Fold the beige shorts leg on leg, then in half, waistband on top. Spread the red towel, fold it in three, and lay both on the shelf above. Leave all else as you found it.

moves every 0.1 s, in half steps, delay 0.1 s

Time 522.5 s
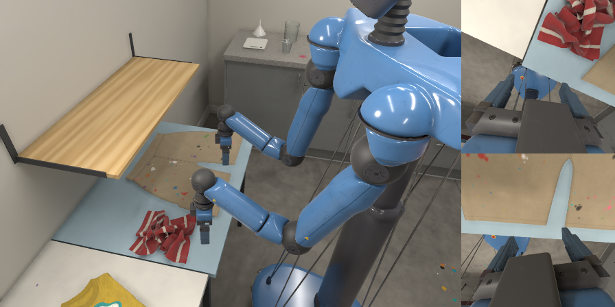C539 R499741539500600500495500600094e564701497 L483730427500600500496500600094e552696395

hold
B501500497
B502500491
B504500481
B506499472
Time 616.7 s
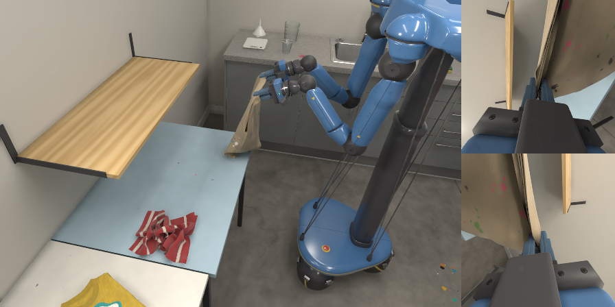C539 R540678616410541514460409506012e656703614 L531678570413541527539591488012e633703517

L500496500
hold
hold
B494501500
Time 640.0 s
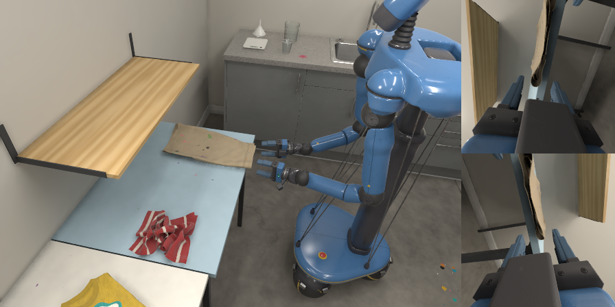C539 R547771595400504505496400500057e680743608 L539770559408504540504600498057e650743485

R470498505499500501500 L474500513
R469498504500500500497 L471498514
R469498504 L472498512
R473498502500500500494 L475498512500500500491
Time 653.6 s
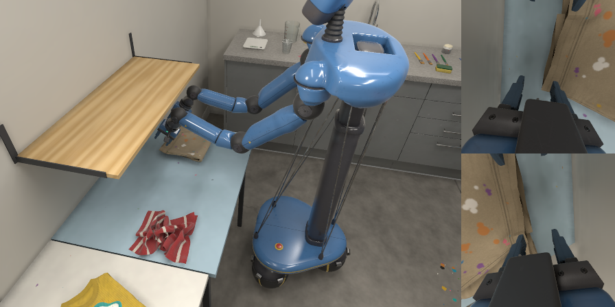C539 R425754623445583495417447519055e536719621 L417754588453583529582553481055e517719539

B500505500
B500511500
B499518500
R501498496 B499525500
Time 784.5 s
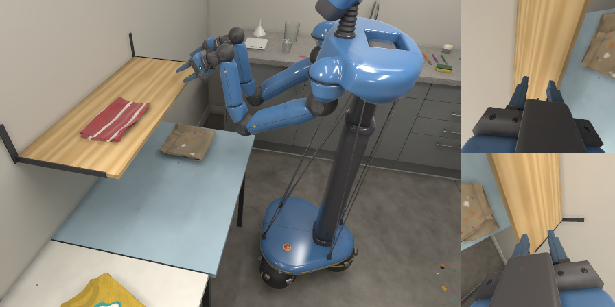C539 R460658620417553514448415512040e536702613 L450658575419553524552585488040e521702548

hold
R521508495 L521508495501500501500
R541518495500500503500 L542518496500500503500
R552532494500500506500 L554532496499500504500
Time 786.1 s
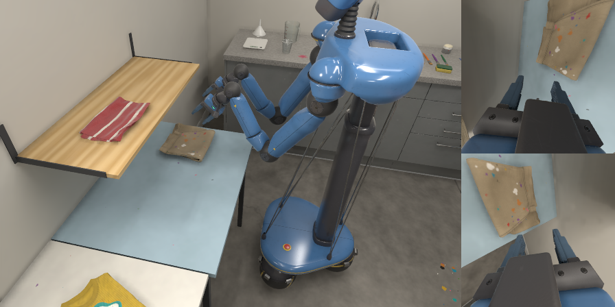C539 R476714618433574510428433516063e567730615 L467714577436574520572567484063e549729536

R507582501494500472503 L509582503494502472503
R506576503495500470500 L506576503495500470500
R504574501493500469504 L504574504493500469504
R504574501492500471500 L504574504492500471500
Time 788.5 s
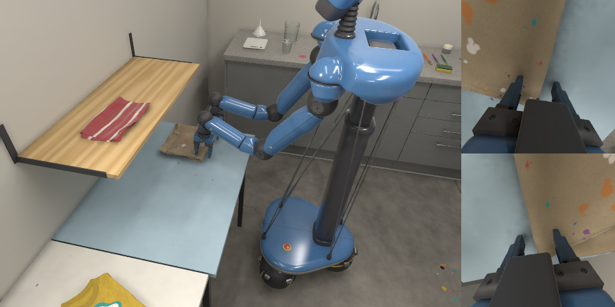C539 R480770618491600497403492522059e564728618 L470770579493600507597508478060e543726536

R500510500 L501510499
hold
R500506500500500497500
hold
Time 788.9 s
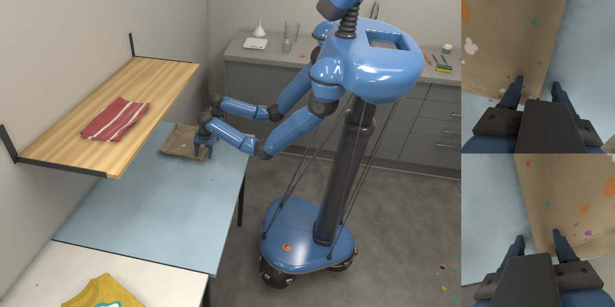C539 R480771618490599497403491522059e564728618 L470771579493599507597509479060e543726536

L500508500499500499497
R500506500500500500500 L500506500500500500500
R499506501500500503497 L500506500500500503500
R497504500502500504500 L500506500500500503500
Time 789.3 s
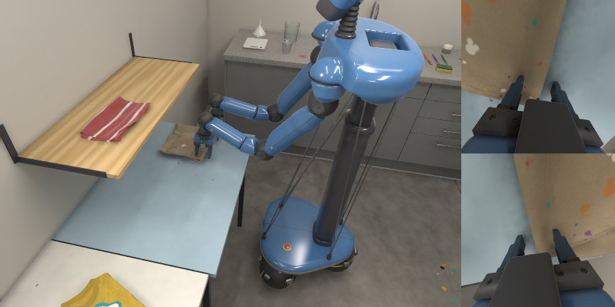C539 R480771618490599497403491522059e564728618 L470771579491599507597510479057e544727536

R497504500502500504491 L500504500500500503493
R497504500502500504500 L497504500502500504500
R496502502500500503491 L496504502502500504491
R493502502500500503500 L493504502500500503500
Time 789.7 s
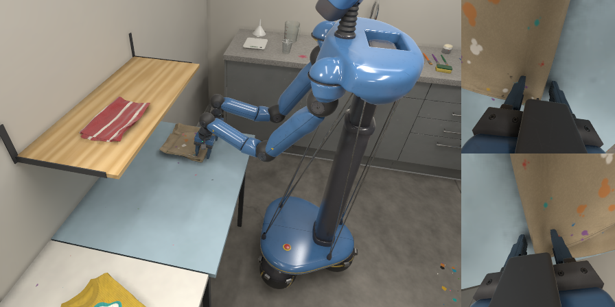C539 R479771618485599498403486522044e566729618 L469771579487599508597514479045e545728535

R492504503502500504494 L492504500500500503493
R492504503502500504500 L490504502502500504500
R493504502502500504494 L493504502502500504494
R493502502500500506500 L493504502502500504500
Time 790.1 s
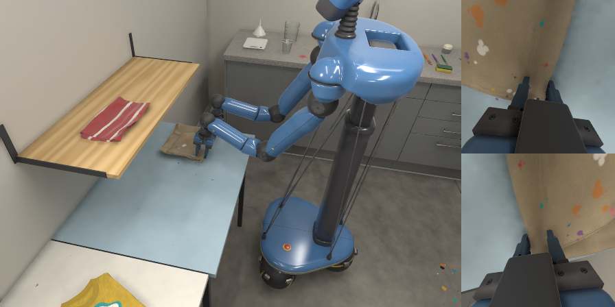C539 R478771619482598499404483522031e566730618 L468771579484598509596518479032e546728535

R493504502500500506493 L493506502502500504493
R492504503502500504500 L493504502502500504500
R493504502502500504495 L494506500500500506493
R493502502503500506500 L493504499500500506500
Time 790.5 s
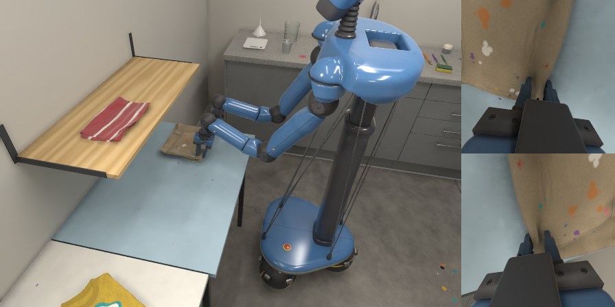C539 R476771619478598499405479522022e567730618 L467771580480597510595522479023e546728535

R493502502503500506493 L494506500502500504492
R493504502500500506500 L494506500502500504500
R493504502500500506494 L493506499500500506490
R493504502502500504500 L493506499
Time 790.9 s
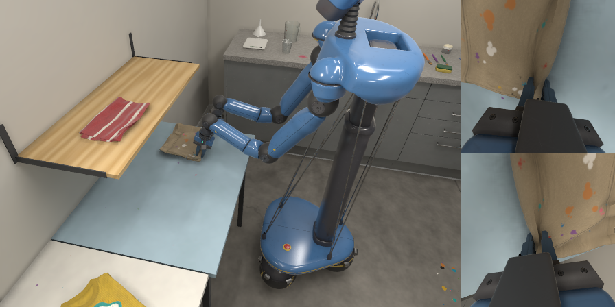C539 R475771619473596500406474521014e569731618 L466771580475596511594526479017e548729534

R496506502502500504494 L494506500500500503500
R496504502502500504500 L494506500500500506500
R496506502502500504500 L496506499500500506500
R496506502 L496504499
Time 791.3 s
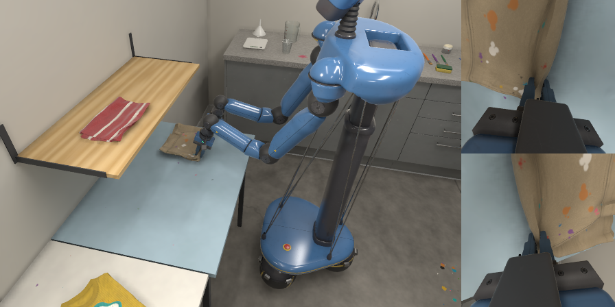C539 R475770619470595501407470521011e570732618 L465771580472595512593530479017e549730534

hold
R496506502500500500490
hold
R499506501
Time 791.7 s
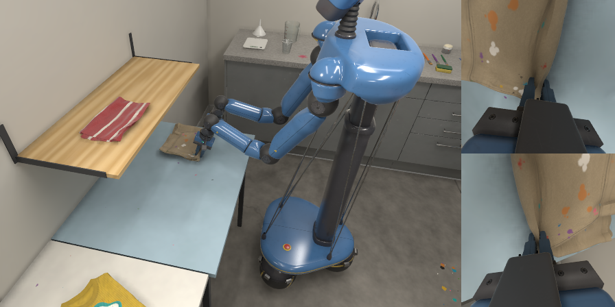C539 R474770619468595501407469521010e570732617 L465771580471595512593531479017e549730534

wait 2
R496494502 L497492500500500500500
R494480503501500501500 L496478499500500503500
R494462503 L494460500
R496446502502500504500 L497446500500500503492
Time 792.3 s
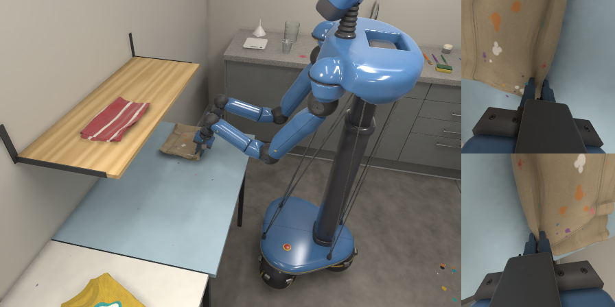C539 R474768619468595502408468521008e570732618 L464768580470595512593532480015e549730534

R496438502502500507500 L497438500502500507492
R499440501502500507500 L500438500502500510492
R500440500503500508500 L500440500500500508500
R499438499503500508500 L500440500502500507500
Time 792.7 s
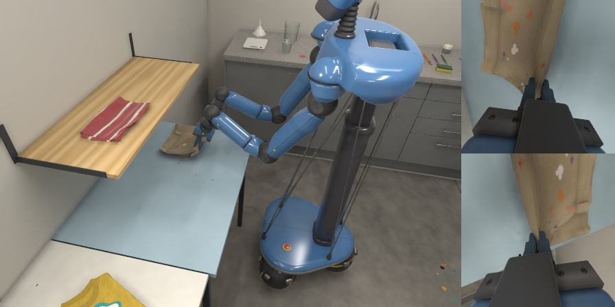C539 R473756620464593502409464521008e568731617 L464756580466593513591536480014e548730535

R497440500503500508500 L500440500503500508500
R500440500502500510500 L500440500502500510500
R506440500502500510500 L504440498502500510500
R508440500502500510500 L507440498502500510500
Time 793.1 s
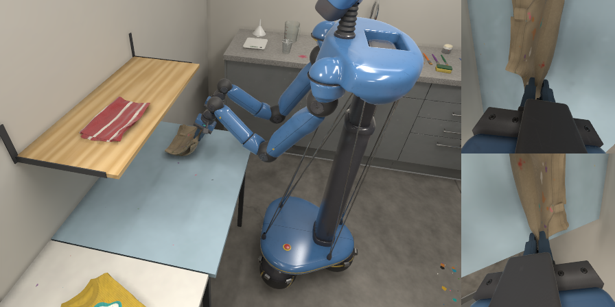C539 R472742620457590504412458520008e566730617 L464742580460590514588543480014e547729536

R510440498503500511500 L511440497502500510500
R513440498503500511500 L513440495502500510500
R514442497502500510500 L513440495503500511500
R514442497503500511500 L514440497502500513500
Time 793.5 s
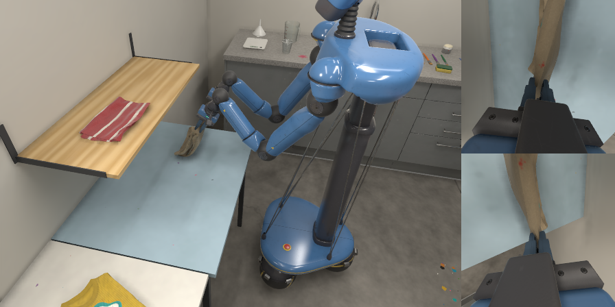C539 R475729619450587506415450519008e565729617 L466729580453587516585549481014e547728537

R514440497505500513500 L514442497503500514500
R514440497505500515500 L514442497505500515500
R517442497503500517500 L515440495503500517500
R517444497503500517500 L517442494502500516500
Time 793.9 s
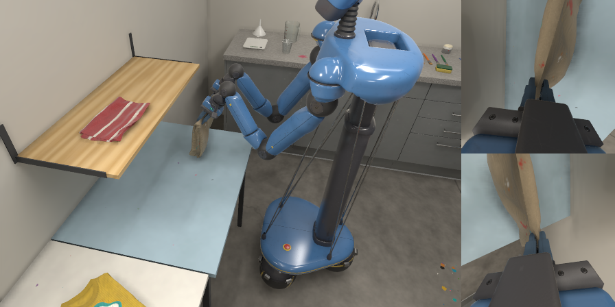C539 R478716619442581508421441518007e564729616 L469716579444581518579559483014e547728538

R516454498505500513500 L514454497502500513500
R511468500503500508500 L510468498502500510500
R506484500 L506482500
L501494499
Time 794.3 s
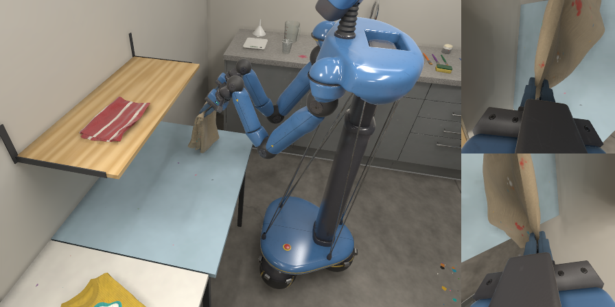C539 R481706618434575509427434516007e564728615 L472706578437575520573566484014e547727540

R500498500
hold
hold
hold
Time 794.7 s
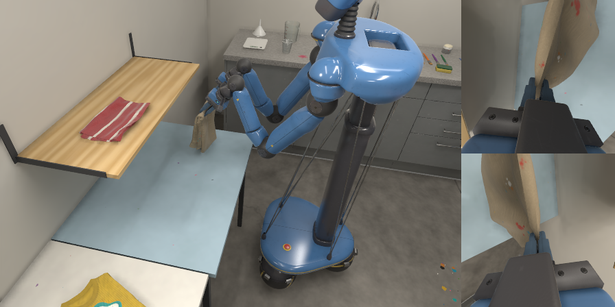C539 R481705618434575509427434516007e564728615 L472705578436575520573566484014e547727540

hold
hold
hold
hold
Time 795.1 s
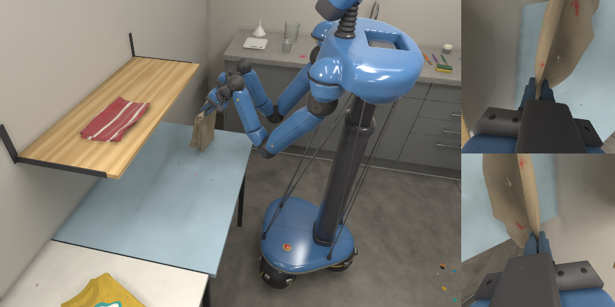C539 R481705618434575509427434516007e564728615 L472706578436575520573566484014e547727540

hold
hold
hold
hold
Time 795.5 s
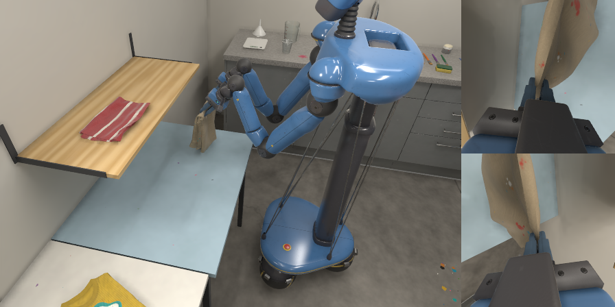C539 R481705618434575509427434516007e564728615 L472706578436575520573566484014e547727540

hold
hold
hold
hold
hold
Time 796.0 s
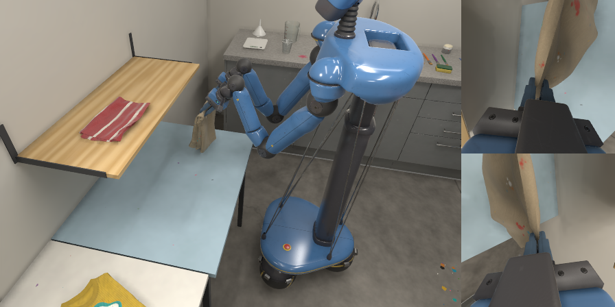C539 R481705618434575509427434516007e564728615 L472706578436575520573566484014e547727540

hold
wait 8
R500494500 L501494499
R500486500e503490500 L501486499e503490500
R501478501e506478500 L500476500e504478498
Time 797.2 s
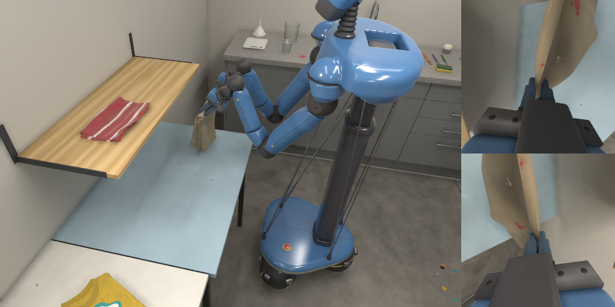C539 R481705618434575509427434516007e564728615 L472705578436575520573566484014e547727540

R503468500e506470500 L503468500e504470498
R503460500e503464500 L503462500e503464500
R503452500e497458500 L501452499e499458501
R500446500e492454500 L500444500e493454504
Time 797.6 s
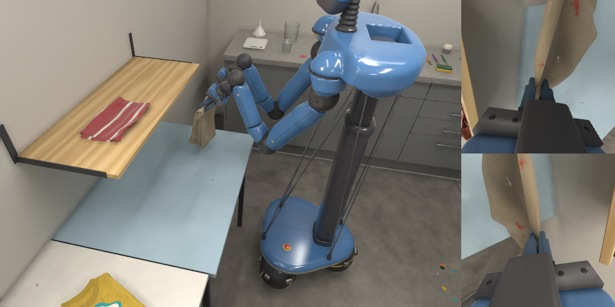C539 R481698618434575509427433516007e564721615 L472699578436575520573566484014e547720540

R500448500e493456499 L500448500e494456503
R500456500e500460500 L501456499e500460500
R500458500e503462500 L501460499e503462497
R503458500e503460500 L501458499e501460499
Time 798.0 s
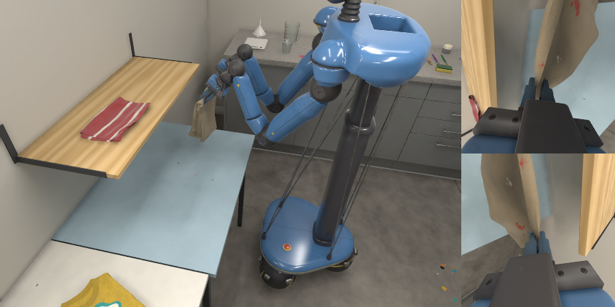C539 R481688618434575509427433516007e562711614 L472688578436575520573566484014e546710541

R503456500e501460501 L500456500e500460500
R501460501e503462500 L500458500e501460499
R500458500e503460500 L501458499e501462499
R500456500e500460500 L501456499e501460499
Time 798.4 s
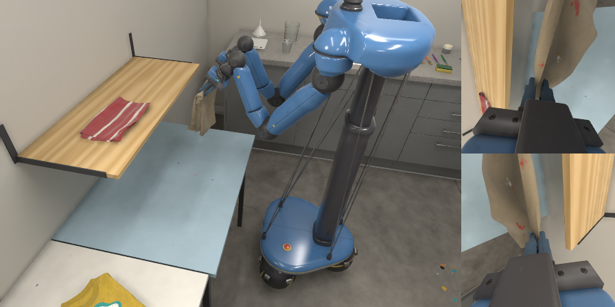C539 R481678618434575509427433516007e563702614 L472678578436575520573566484014e546701541

R501458501e503460500 L501458499e501460499
R503460500e503462500 L500460500e504462498
R503458500e501460499 L500458500e501460499
R500456500e500460500 L501456499e501460499
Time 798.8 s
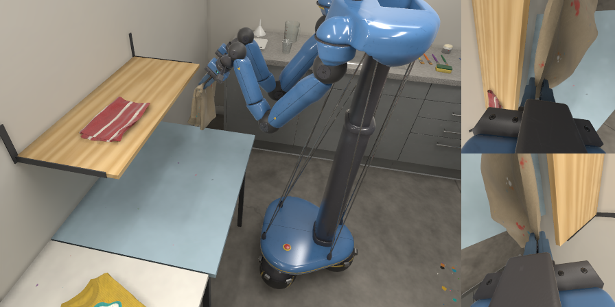C539 R481669618434575509427434516007e563693614 L472669578436575520573566484014e546692541

R500458500e501460501 L501458499e501460499
R500456500e500460500 L501458499e501460499
R501456501e500460500 L501456499e500460500
R501458501e503462500 L501456499e501460499
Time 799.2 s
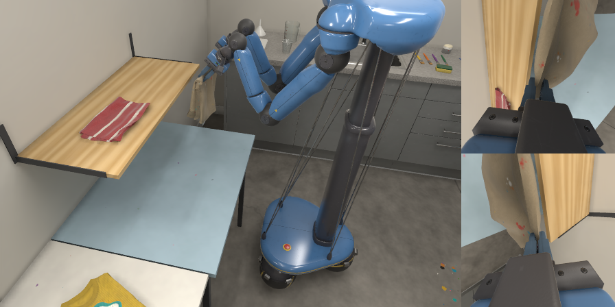C539 R481660618434575509427434516007e563683614 L472660578436575520573566484014e546682541

R503458500e503460500 L500456500e501460499
R503456500e501460499 L500456500e503460500
R501460501e503462500 L501460499e504462498
R500468500e510466501 L503468500e508466494
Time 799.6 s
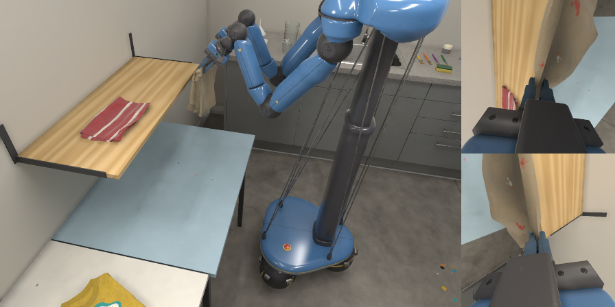C539 R481651618434575509427434516007e563674614 L472650578436575520573567484014e546673541

R500478500e510474501 L501478499e508476494
R503488500 L501488499
hold
R500496500
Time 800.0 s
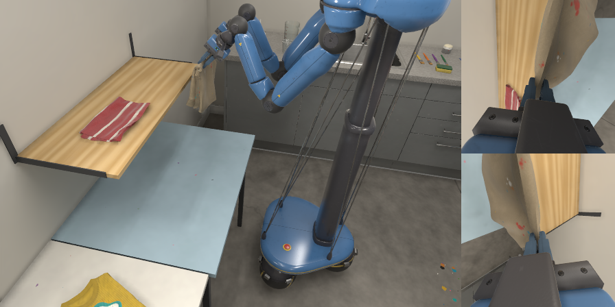C539 R481646618434575509427434516007e564668615 L472646578436575520573566484014e547667540

hold
hold
hold
hold
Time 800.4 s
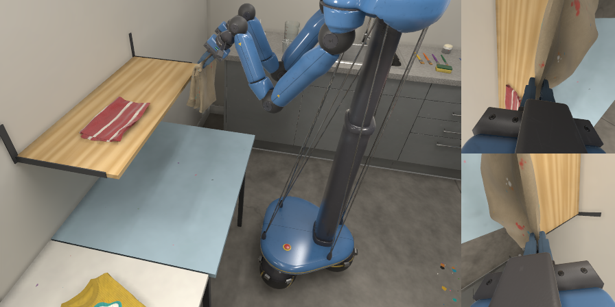C539 R481646618434575509427434516007e564668615 L472646578436575520573566484014e547667540

hold
R503482500502500507500 L504482498502500507500
R506464500503500514500 L506464497503500514500
R508444497503500520500 L507444496503500520500
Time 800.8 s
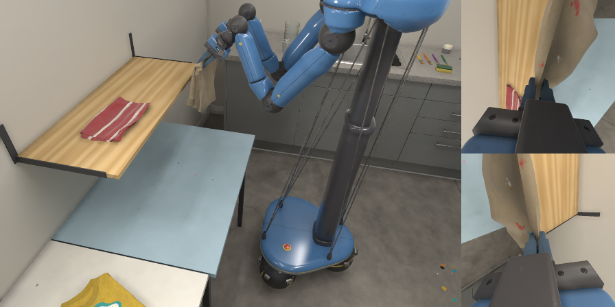C539 R481644618433573510428432516007e564668614 L472644578435573520572568484014e547667540

R510430495505500524500 L508428494505500524500
R506424497506502525500 L505422494505500527500
R500420497505502527500 L500422494505500527500
R496416496506500525500 L496416493505500524500
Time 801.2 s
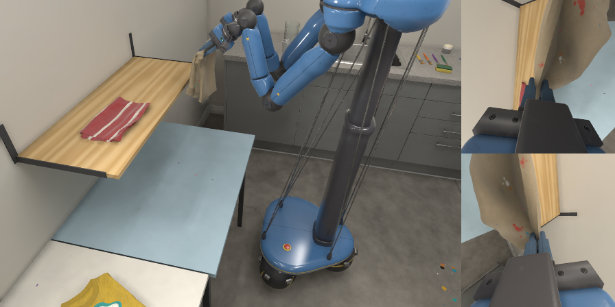C539 R482630617421561512441421513007e562667613 L473630577424561523559580487014e547666542

R493416493506500522500 L493414493506500522500
R490420493506500522500 L488420492506498522500
R486430492505500521500 L484430491505498521500
R476448494503500517500 L476448491502500516500
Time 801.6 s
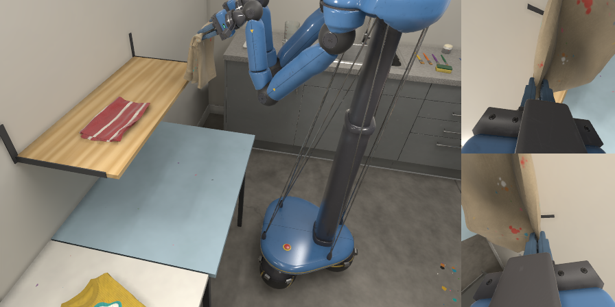C539 R481612616412545514456411510007e555662610 L472612576414545525544589491014e542662546

R462466497502500510500 L464466494502500510500
R442478500 L442480497
R425486504500500503500 L424486502500500503500
R418492505 L417492504500500503500
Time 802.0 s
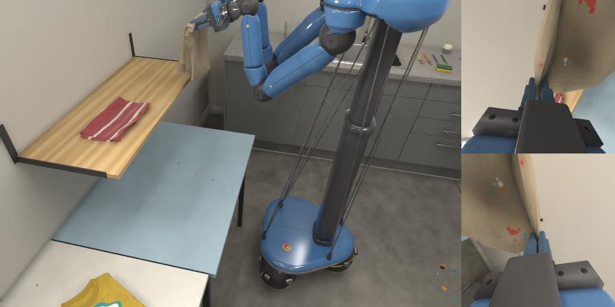C539 R472604615409538515463408508007e550657609 L463604575411538525537592492014e536657546

R420496507500502503500 L419496504
R427498505 L426498502
R432498505 L431498503500500503500
R434500506501500501500 L434498503
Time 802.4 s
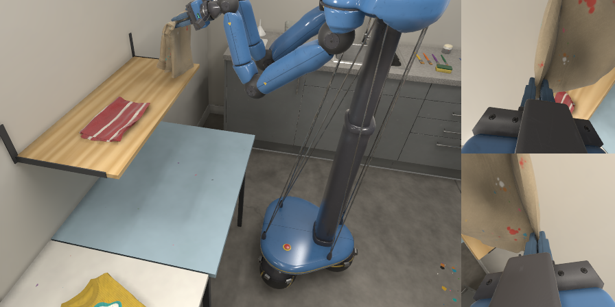C539 R454603616408537515464407509007e544652610 L445603576411537525537593492014e529653544

R432500508 L434500503
R431502506500500503500 L429502505501500501500
R429504508500500503500 L428504506
R428504509 L428504506
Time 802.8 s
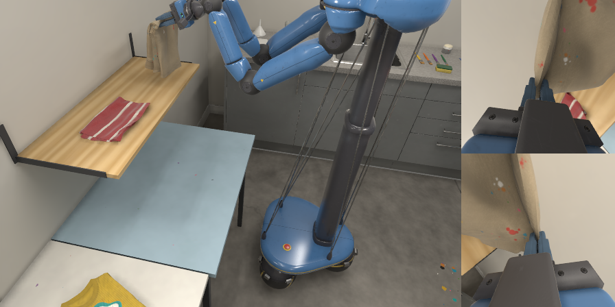C539 R439603617408536515465407508007e539646611 L430603577410536525535593492014e523647543

R430502511 L429504508500500503500
R432502510500500503500 L432504508
R434504512 L434502509
R434504512 L432502510
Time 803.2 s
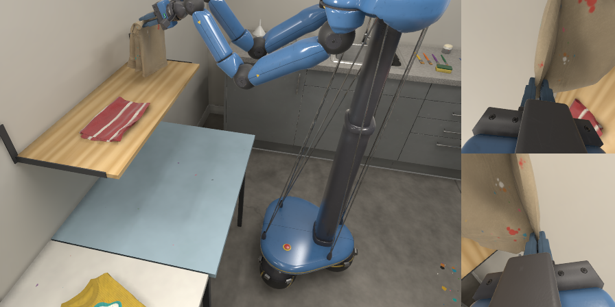C539 R423603619408535515465407508007e534639613 L414604579410535525535593492014e517641542

R432504513 L432504510501500501500
R431506515 L432506510
R431506515500500503500 L431506512500500503500
R433506516 L432506513
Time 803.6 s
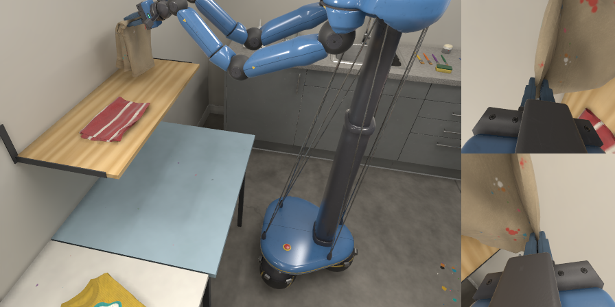C539 R407605621408535515466406508007e528628614 L398604581410535525534594493014e511631542

R437506515 L437508512
R449506513 L449506510
R465504511 L465504508
R483500506 L484500502
